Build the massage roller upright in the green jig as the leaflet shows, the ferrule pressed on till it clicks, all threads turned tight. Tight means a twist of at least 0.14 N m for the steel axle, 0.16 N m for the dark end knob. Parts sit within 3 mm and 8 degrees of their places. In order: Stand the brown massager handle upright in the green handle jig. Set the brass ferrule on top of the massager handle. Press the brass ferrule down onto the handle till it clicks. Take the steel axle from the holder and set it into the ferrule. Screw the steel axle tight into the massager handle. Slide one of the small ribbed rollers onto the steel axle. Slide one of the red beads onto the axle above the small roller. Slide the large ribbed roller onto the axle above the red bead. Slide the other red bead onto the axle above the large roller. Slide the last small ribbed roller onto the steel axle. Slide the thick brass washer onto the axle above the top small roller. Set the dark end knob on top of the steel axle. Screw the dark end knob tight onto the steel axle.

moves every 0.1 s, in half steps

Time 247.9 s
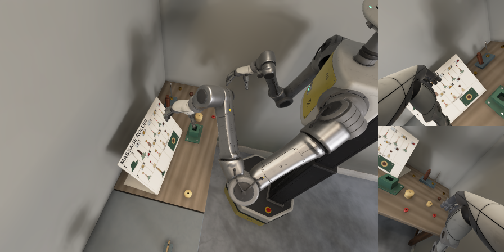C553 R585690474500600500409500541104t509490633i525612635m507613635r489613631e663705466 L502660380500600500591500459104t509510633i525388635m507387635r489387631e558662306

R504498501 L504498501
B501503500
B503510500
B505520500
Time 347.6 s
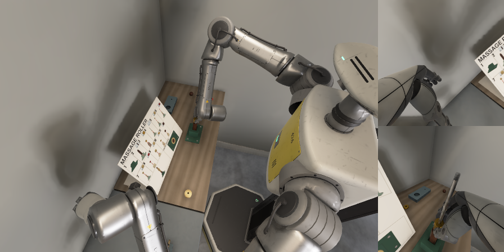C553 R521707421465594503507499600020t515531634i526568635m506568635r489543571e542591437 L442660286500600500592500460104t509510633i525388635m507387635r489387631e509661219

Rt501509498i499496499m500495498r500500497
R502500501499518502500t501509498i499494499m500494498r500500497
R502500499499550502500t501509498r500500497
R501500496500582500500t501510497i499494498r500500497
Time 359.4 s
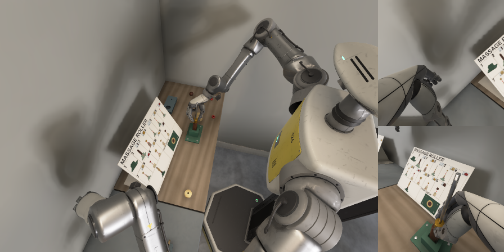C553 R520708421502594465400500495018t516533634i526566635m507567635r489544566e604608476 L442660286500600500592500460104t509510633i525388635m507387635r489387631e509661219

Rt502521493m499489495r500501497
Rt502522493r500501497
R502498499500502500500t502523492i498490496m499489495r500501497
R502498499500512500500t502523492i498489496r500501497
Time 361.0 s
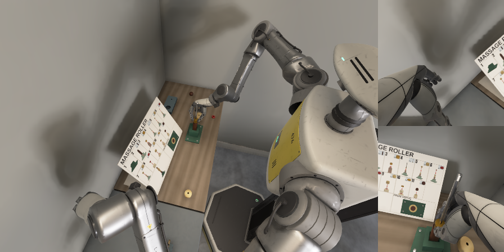C553 R521708421483593469412500548017t516533634i526565635m507568635r489546560e602611476 L442660286500600500592500460104t509510633i525388635m507387635r489387631e509661219

Rt502527490
Rt501517495i499493497m499491496
Rt500503500i500499500m500498500
Rt500499500i500501500m500501500
hold
Rt500500499i499501500m500501500
Ri500501500m500501500
Rt500497500i500504500m500504500
Rt499495500i500508500m500505500r500498504
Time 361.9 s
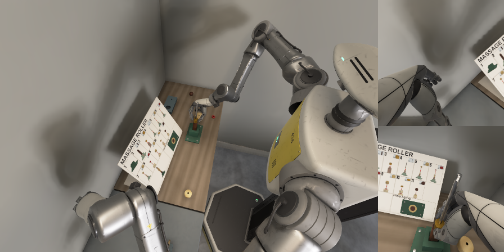C553 R521708421483593469412500548024t515529634i526568635m507571636r489546560e603611476 L442660286500600500592500460104t509510633i525388635m507387635r489387631e509661219

Rr500499506
Rt500499500i500504500r500499506
Rr500499506
R502498499500498500500r500499505
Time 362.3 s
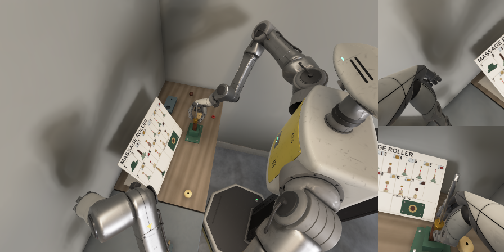C553 R521708421483593469412500548033t515526634i526575635m507574636r489545567e603611476 L442660286500600500592500460104t509510633i525388635m507387635r489387631e509661219

R500498500500488500500
R498498499500468500500
R498498499500450500500
R499498502500440500500
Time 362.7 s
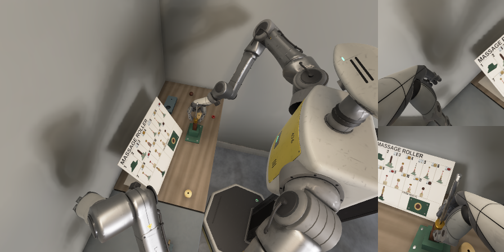C553 R520708421490594466404500529032t515527634i526575635m507575636r489544571e604609476 L442660286500600500592500460104t509510633i525388635m507387635r489387631e509661219

R499498502500446500500
R501498502498470499500
hold
R502496499
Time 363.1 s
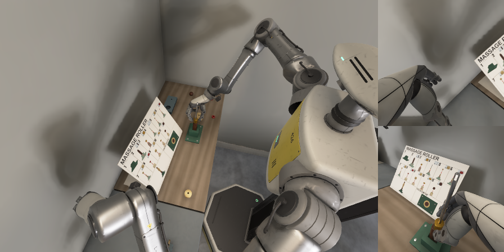C553 R521708421499593464400500505032t515527634i526575635m507575636r489544571e605608476 L442660286500600500592500460104t509510633i525388635m507387635r489387631e509661219

hold
Rt500502500i500497500m500496499
Rt501504500i500495500m500494499
Ri500495500m500494500
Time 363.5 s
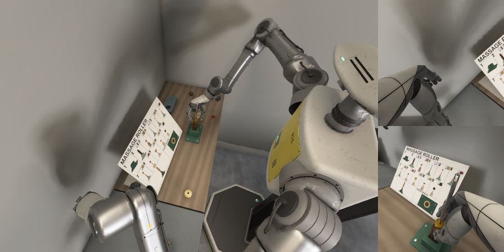C553 R521708421499593464400500505027t515528634i526572635m507571635r489544571e605608476 L442660286500600500592500460104t509510633i525388635m507387635r489387631e509661219

Rt501504500i500495500m500495500
Ri500495500m500495500
Rt500499500i500495500m500500499
Ri500494500
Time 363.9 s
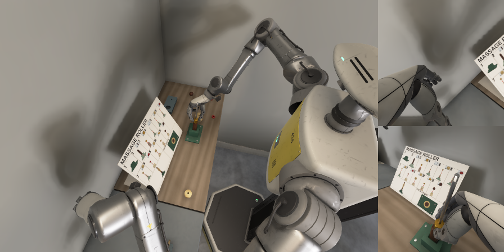C553 R521708421499593464400500505021t515530634i526567636m507568636r489544571e605608476 L442660286500600500592500460104t509510633i525388635m507387635r489387631e509661219

Rt501509498i499496499m499495498
Rt502520495i498493497m499490497r500500497
Rt502519495
Rt502520494i498491497m500491497r500500497
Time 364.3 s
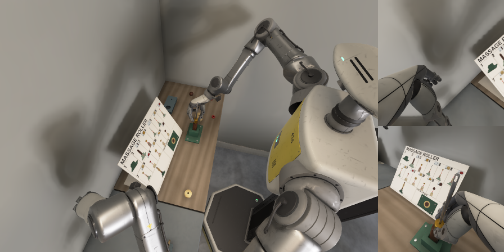C553 R521708421499593464400500505018t515532634i526566635m506566635r489544569e605608476 L442660286500600500592500460104t509510633i525388635m507387635r489387631e509661219

Rt502519494r500500497
Rt501519494m500490496r500500497
Rt501519494r500500497
Rt501519494r500501497
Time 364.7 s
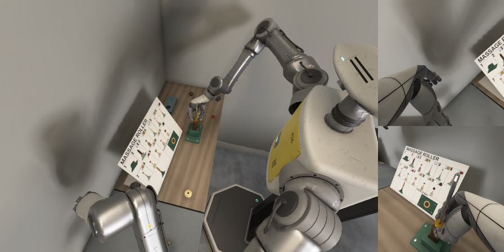C553 R521708421499593464400500505018t516532634i526566636m507566635r489544565e605608476 L442660286500600500592500460104t509510633i525388635m507387635r489387631e509661219

R502500499500504500500t501519494r500501497
R502500499500514500500t501519494r500501497e490498497
R502498499500524500500t501519494
R502498499500530500500t501521493i498489496m499489495r500501498
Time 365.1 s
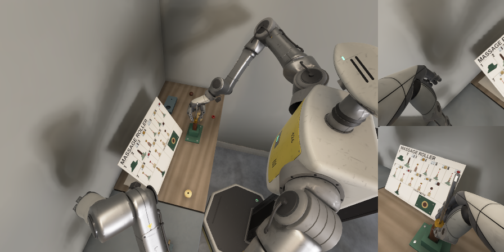C553 R520708421496593464401500512018t516532634i526566636m507567635r489545562e604608476 L442660286500600500592500460104t509510633i525388635m507387635r489387631e509661219

R504500499500534500500t502523492m499488495
R505498497502536501500t502526491i498488495m499487494r500501499
R503498497502536501500t502527490i497487495m499487494
R503498497500532500500t502526491e482510499
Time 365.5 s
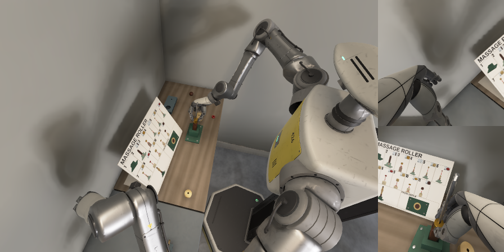C553 R521708421488594467406500535017t516533634i526566635m507566635r489546560e604609476 L442660286500600500592500460104t509510633i525388635m507387635r489387631e509661219

R503498497500526500500t502526490
Rt502526491
Rt502526490
Rt502526490i498487495
Rt502526490
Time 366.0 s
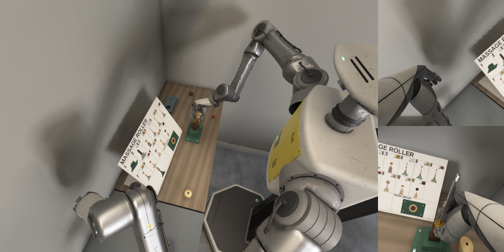C553 R521708421483594469412500547017t516533634i526565635m506566635r489546560e602610476 L442660286500600500592500460104t509510633i525388635m507387635r489387631e509661219

Rt501516495i498492497m500492497
Rt500503500i499499500m500498500
Rt500499500i499501500m500501500
hold
Rt500500499i500501500m500501500
Ri500501500m500501500
Rt500497500i500504500m500504500
Rt499493500i500510499m500509499r500498504
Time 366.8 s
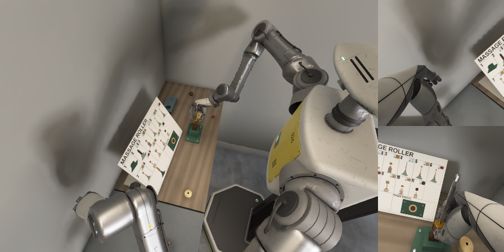C553 R521708421483594469412500548024t515529633i526569636m506569635r489546560e602610476 L442660286500600500592500460104t509510633i525388635m507387635r489387631e509661219

Rt498490500i500512500m501511500r500497507
Rt498490500i500512500m501511500r500497507
Ri500508500m501508500r500499506
Rm500505500r500500504
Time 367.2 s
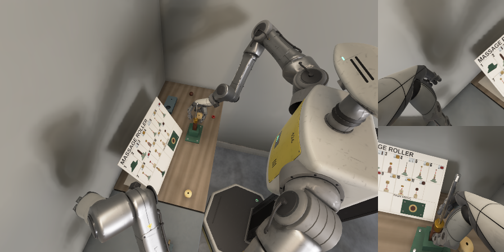C553 R521708421483594469412500548049t513518634i526583635m507583635r489543568e602610476 L442660286500600500592500460104t509510633i525388635m507387635r489387631e509661219

Rr500501503
hold
R505494505r500500501
R511480520
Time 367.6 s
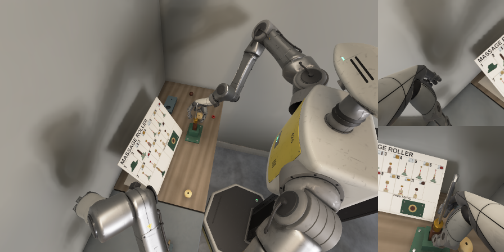C553 R521707422483594469412500548052t513517634i526585635m507585635r489544571e602610476 L442660286500600500592500460104t509510633i525388635m507387635r489387631e509661219

R522472528500498500500
R528474528500492500500
R522486504499484502500
R501502457500474500500e478502498
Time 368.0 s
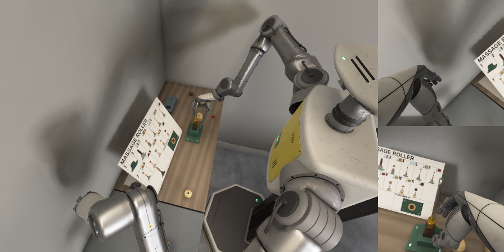C553 R526703425485593468409499541052t513517634i526585635m507585635r489543571e611605477 L442660286500600500592500460104t509510633i525388635m507387635r489387631e509661219

R483514415500468500500e434518493
R473518396500466500500e414528488
R476518394500468500500e410532481
R480520379500464500500e399534474
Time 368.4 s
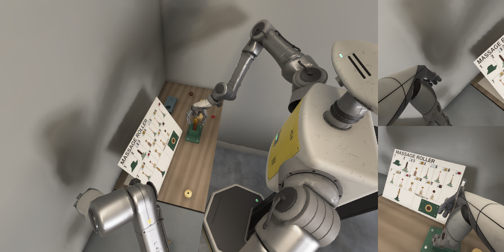C553 R520706412491591459402500521052t513517634i526585635m507585635r489543571e601609476 L442659289500600499591500459104t509510633i525388635m507387635r489387631e509661220

R503494488502500501500e496502499 B500500500
R510490492509508498500
hold
hold
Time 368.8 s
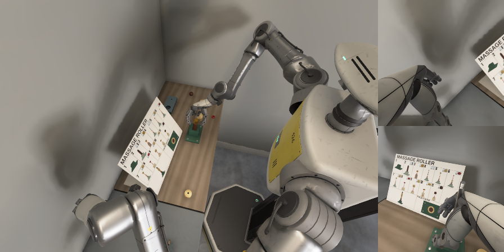C553 R521705411491589455403501523052t513517634i526585635m507585635r489543571e604611476 L442660284500600500592500460104t509510633i525388635m507387635r489387631e510661218

hold
R499502487
R499500487
R501498488513500499500
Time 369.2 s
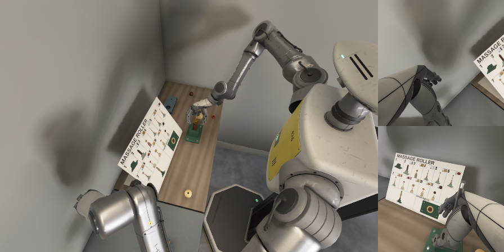C553 R521705412490590457403500523052t513517634i526585635m507585635r489543571e604611476 L442660287500600500591500459104t509510633i525388635m507387635r489387631e509661219

R502500492
hold
R502500494 L501498496
R502498494
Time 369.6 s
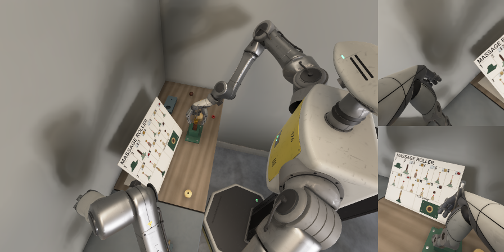C553 R521705413490590458403500523052t513517634i526585635m507585635r489543571e604611476 L442660287500600500591500459104t509510633i525388635m507387635r489387631e509661219

R501498496
R501500496
R501500498
R502500501508500500500t500502500i500498500m500498500
R501500511511500499500t501506500i500494500m500495500
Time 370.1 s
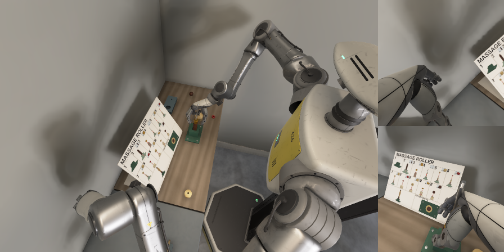C553 R521705413490591459403500523051t513517634i526585635m507585635r489543571e604610476 L442660287500600500591500459104t509510633i525388635m507387635r489387631e509661219

R499502520513500497500t501509500i500491500m500492500
R497504528513500499500t501504500i500495500m500496500
R499506529511500499500t500503500i500496500m500496500
R501508527509500498500t500502500m500497500
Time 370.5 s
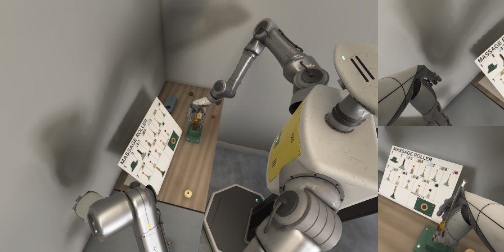C553 R520706418492593465403500522037t514524634i526577635m507578635r489543571e603608476 L442660286500600500591500459104t509510633i525388635m507387635r489387631e509661219

R501506521506500500500i500498500
R503504511504502499500t500506499i499497499m500498499r500500499
Rt500499500i500501500m500501500r499500500
Rt500499500i500501500r500500501
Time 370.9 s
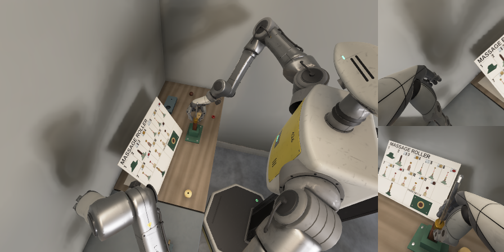C553 R521708421492595468403500523030t515528633i525574635m507575634r489543571e603607476 L442660287500600500591500459104t509510633i525388635m507387635r489387631e509661219

Rt500510498i500495499m500495499r500500499
Rt502524494i499488498m500489497r500500497
Rt499497501i500502501m500502501r500500499
R500498500t499492502i500505501m500504502r500500502
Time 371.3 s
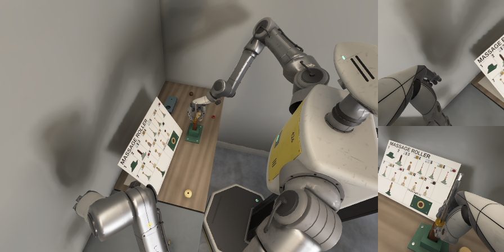C553 R521708421492595468403500523021t516534633i525570635m507571634r489543569e603607476 L442660286500600500591500459104t509510633i525388635m507387635r489387631e509661220

Rt498491502i500505501m500504502r500500502
Rt499496500
Rt500499500
Rt500503500i500499500m500498500
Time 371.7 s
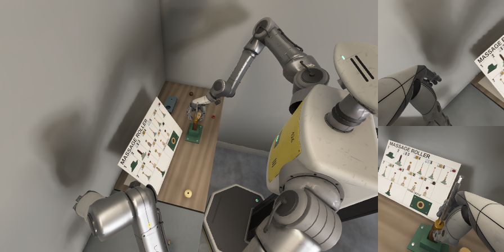C553 R520708421492595468403500523034t514526634i525575636m507575636r489543571e603607476 L442660286500600500591500459104t509510633i525388635m507387635r489387631e509661220

Rt501505500i500495500m500495500
Rt501505500i500494500m500494500
Rt501505500i500494500m500494500
Rt501504500i500494500m500494500
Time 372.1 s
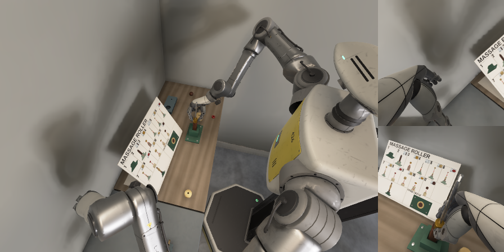C553 R520708421492595468403500523023t515531634i526569636m507570636r489543571e603607476 L442660286500600500591500459104t509510633i525388635m507387635r489387631e509661220

Rt500499500i500494500m500499499
Ri500494500
Rt501510498i499497499m500495498
Rt503523494i499493497m500490497r500500497
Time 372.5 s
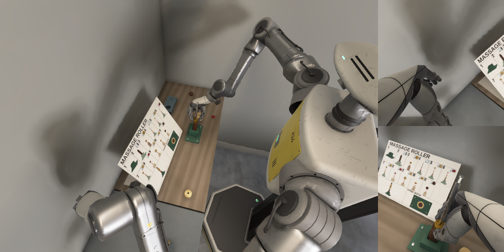C553 R520707421492595468403500523021t515529635i526565636m507567635r489543571e603607476 L442660286500600500591500459104t509510633i525388635m507387635r489387631e509661220

Rt503524493m500490497
Rt502522493i498490496m499489496r500500497
Rt502521493m499488495r500500497
Rt502521493i498489496r500500497
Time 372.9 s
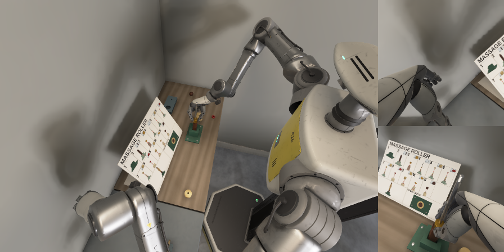C553 R520708421492595469403500523018t516532634i526566635m507567635r489543567e603607476 L442660286500600500591500459104t509510633i525388635m507387635r489387631e509661220

Rt502522492m500488495r500500497
Rt502523492r500501497
Rt502524492i498489496m499487495r500501497
R502498501500506500500t502524492r500501497
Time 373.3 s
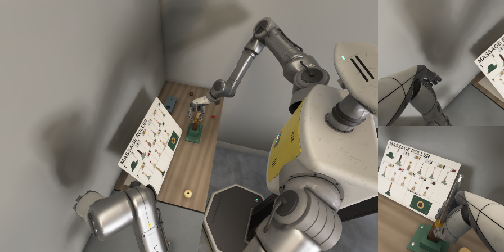C553 R520708421492595469403500523018t516532634i526565635m507567635r489544563e603607476 L442660286500600500591500459104t509510633i525388635m507387635r489387631e509661220

R504498499500518500500t503525492r500501498e488500497
R504500499500528500500t503526491i498488496r500501498
R502498499499532502500t503528490i497487496m500486494r500502499
R502498499500536500500t503529489i497487495m500485493
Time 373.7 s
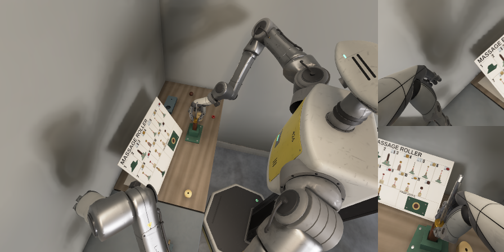C553 R521708421488595470407500536017t516532634i526565635m506566635r489545561e601608476 L442660286500600500591500459104t509510633i525388635m507387635r489387631e509660219

R502498499500538500500t503529489
R502498499500534500500t503529489e476514496 Le495500503
R504498499500530500500t503530489
R504498501500520500500t503529489
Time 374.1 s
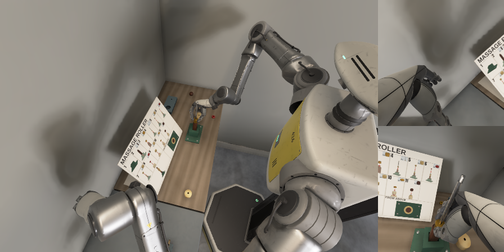C553 R521708421481594473418500558017t516532634i526564635m507567635r489547560e598611475 L442660286500600500591500459104t509510633i525388635m507387635r489387631e509660219

Rt503529489i497489496
Rt503529489m498483492
Rt503529489i498490496
Rt503529489
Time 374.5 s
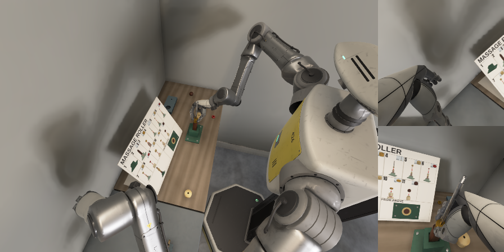C553 R520708421479594475422500563016t516533634i526563635m506567636r489547560e597612475 L442660286500600500591500459104t509510633i525388635m507387635r489387631e509660219

R503500503t503529489e508516500
Rt503529489e532538504
R503498503t503529489i498491497e547556504
Rt503529489e549564501
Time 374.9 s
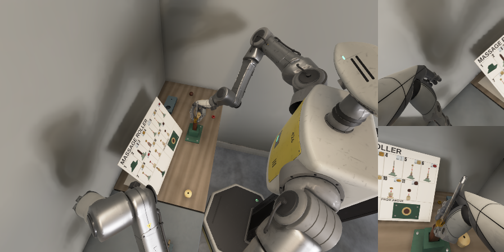C553 R520708421480595475422500563016t516533634i526562635m506567635r489547560e603619475 L442660286500600500591500459104t509510633i525388635m507387635r489387631e509660219

Rt503529489e550568497
Rt503529489e545564493
Rt503529489e548564492
Rt503529489m500482492e545572485
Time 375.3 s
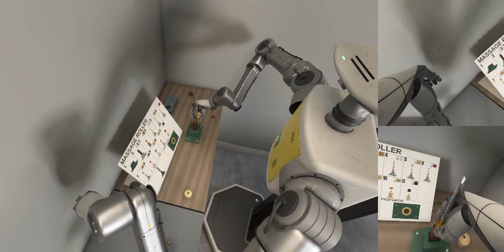C553 R520708421480595474422500563016t516533634i526562635m506567635r489547560e613632474 L442660286500600500591500459104t509510633i525388635m507387635r489387631e509661219

Rt503529489e544574481
Rt503529489e541576476
Rt503529489e543578472
R502498501t503529489e538584465
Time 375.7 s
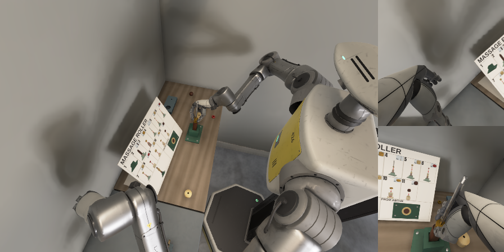C553 R521708421480595474422500563016t516533634i526562635m507567636r489547560e622647470 L442660286500600500591500459104t509510633i525388635m507387635r489387631e509661219

Rt503529489e536586458
Rt503529489e533586453
R501498502t503529489e522558464
Rt503529489m499482491
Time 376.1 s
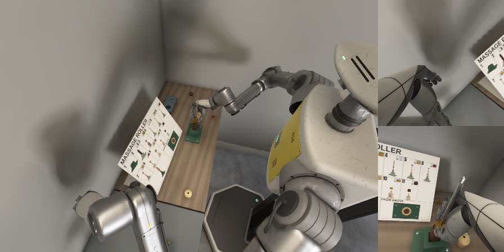C553 R521708421480594474422500563016t516533634i526562635m507567636r489547560e629662462 L442660286500600500591500459104t509510633i525388635m507387635r489387631e509661219

Rt503529489
Rt503529489
Rt503529489i498492497
Rt502519494i498495498m498488495
Rt500505499i500499500m500497499
Rt500499500i500501500m501500500
Rm501500500
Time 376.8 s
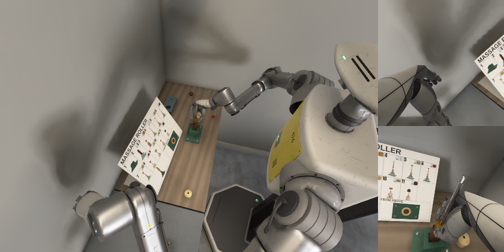C553 R520708421479595475422500563019t515531635i527564635m508568636r489547560e629663461 L442660286500600500591500459104t509510633i525388635m507387635r489387631e509660219

Rt500500499i500501500m500501500
hold
Rt500498500i500503500m500504500
Rt499495500i500510500m500506500r500498504
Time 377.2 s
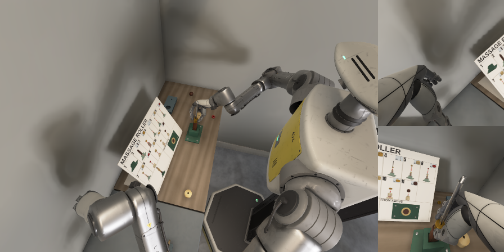C553 R521708421479594475422500563022t515529634i527565635m508569636r489547560e629663461 L442660286500600500591500459104t509510633i525388635m507387635r489387631e509660219

Rt499491500i499513500m499509500r500499506
Rt498491500i499513500m499510500r500499506
Rt499492500i499511500m499509499r500499506
Rt499496500
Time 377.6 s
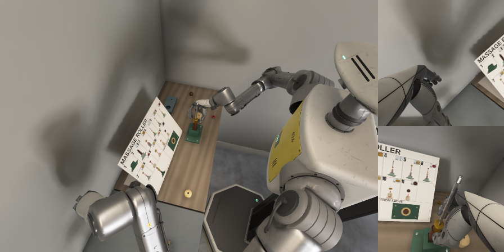C553 R520708421479594475422500563044t514520634i526580635m507581636r489545567e629663461 L442660286500600500591500459104t509510633i525388635m507387635r489387631e509660219

Ri500503500r500499503
Rm500501500
R505494503
R517482515
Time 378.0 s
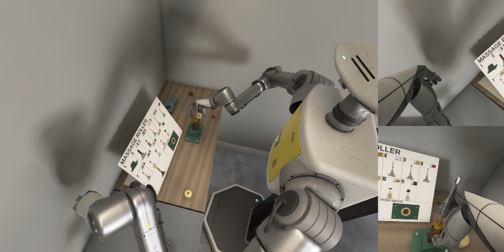C553 R521707421479594475422500563051t513517634i525584635m507584635r489544571e629662462 L442660286500600500591500459104t509510633i525388635m507387635r489387631e509660219

R529474532
R541474556500502500500r500500501
R548484577500504500500
R545504590499506502500e564436517
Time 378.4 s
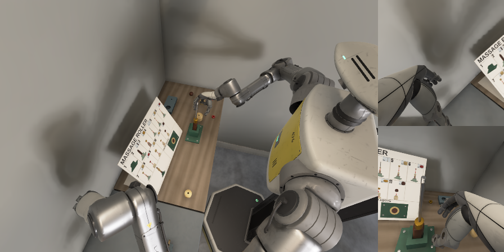C553 R528703432479595475423500564051t513517634i525584635m507585635r489544571e640652466 L442660286500600500591500459104t509510633i525388635m507387635r489387631e509660219

R535520596499508502500e553448510
R528528598499510502500e540462504
R526530598499512502500
R526532598499514502500
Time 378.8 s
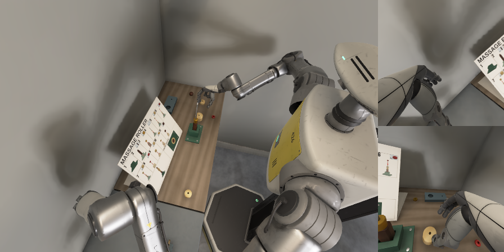C553 R535709456476594476428500570051t513517634i525584635m507585635r489544572e650642467 L442660287500600500591500459104t509510633i525388635m507387635r489387631e509661220

R526532598500512500500
R526532598500512500500
R525534595499512502500
R524542591499512502500e503510495
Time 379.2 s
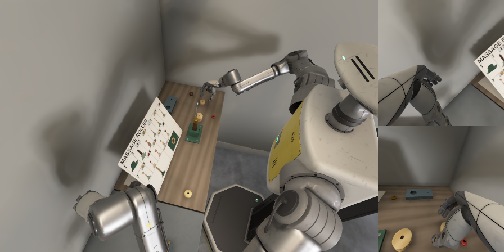C553 R540717476474594477434500575051t513517634i525584635m507585635r489544572e654640467 L442660287500600500591500459104t509510633i525388635m507387635r489387631e509661219

R521544584499512502500e497514495
R520542573501510502500e495520495
R516536558502508501500
R512524540502506501500
